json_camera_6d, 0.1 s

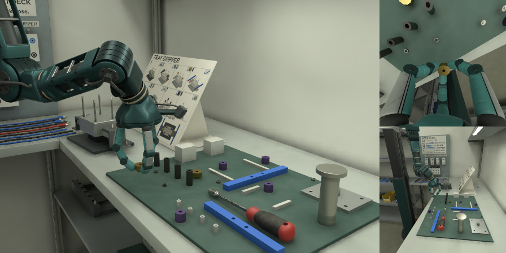R -109 85 828, 1 97 26, -50 23 -84, 20, tips 0 -17 152, 17 10 152, -16 9 151. Base. Camera 361, 0 -97 -26
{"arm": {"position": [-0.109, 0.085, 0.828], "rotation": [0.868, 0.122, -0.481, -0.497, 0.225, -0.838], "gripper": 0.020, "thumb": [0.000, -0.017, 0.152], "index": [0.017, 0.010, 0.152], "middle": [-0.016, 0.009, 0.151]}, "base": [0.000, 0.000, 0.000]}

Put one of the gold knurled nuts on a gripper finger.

{"arm": {"position": [-0.081, 0.057, 0.857], "rotation": [0.910, 0.105, -0.402, -0.415, 0.234, -0.879], "gripper": 0.005, "thumb": [0.000, -0.008, 0.148], "index": [0.005, 0.003, 0.146], "middle": [-0.006, 0.004, 0.146]}, "base": [0.000, 0.000, 0.000]}
